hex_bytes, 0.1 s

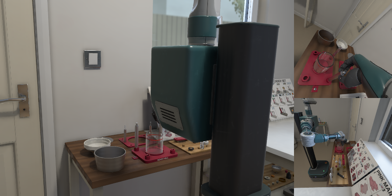R 72 309 1135, -6 100 -2, -99 -6 -13, 7, tips 15 36 124, 24 57 126, 6 57 125, -10 43 56, -22 42 51. Base. Camera 445, 0 18 98, 100 -2 0

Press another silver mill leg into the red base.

7FD7FD814800800800FFF8008008007FF7F3800800800800800800800800800800800800800
